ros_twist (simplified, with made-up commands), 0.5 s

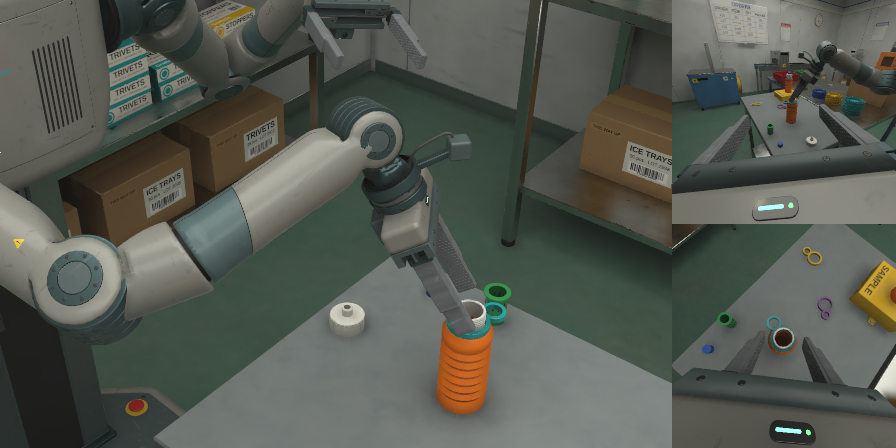R 714 200 165, 39 27 -88, 57 -82 0, 70. L 367 444 291, 88 -45 -17, -42 -89 18, 128. Camera 1194 -548 908, -55 60 -58, 74 68 0

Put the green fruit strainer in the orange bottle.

right_twist: {linear: {x: -0.101, y: -0.159, z: -0.035}, angular: {x: 0.06, y: -0.10, z: -0.13}}
right_gripper: {position: 0.070}
left_twist: {linear: {x: 0.192, y: -0.058, z: -0.091}, angular: {x: 0.05, y: 0.32, z: -0.01}}
left_gripper: {position: 0.128}
